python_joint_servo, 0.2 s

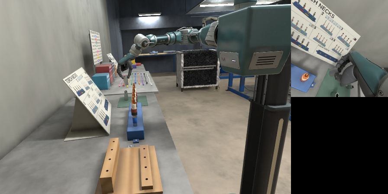R joints 111 85 -113 111 -111 55 -144, 515 -383 1001, 2 0 -100, 100 -6 2, 15, tips 15 31 124, 23 62 125, 6 61 125, -10 41 57, -22 41 52. Torso joints 702. Base. Camera 471 667 1180, -6 -96 -29, -100 8 -5
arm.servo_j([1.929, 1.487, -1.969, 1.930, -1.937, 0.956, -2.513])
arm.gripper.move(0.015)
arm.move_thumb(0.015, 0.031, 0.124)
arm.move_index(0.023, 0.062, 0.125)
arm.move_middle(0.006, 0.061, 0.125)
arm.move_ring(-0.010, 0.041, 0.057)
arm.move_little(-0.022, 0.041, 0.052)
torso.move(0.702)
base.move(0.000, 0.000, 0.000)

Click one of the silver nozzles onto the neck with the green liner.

arm.servo_j([1.985, 1.491, -1.892, 2.036, -1.891, 1.102, -2.482])
arm.gripper.move(0.001)
arm.move_thumb(0.016, 0.044, 0.120)
arm.move_index(0.023, 0.055, 0.123)
arm.move_middle(0.006, 0.053, 0.122)
arm.move_ring(-0.011, 0.042, 0.056)
arm.move_little(-0.021, 0.041, 0.052)
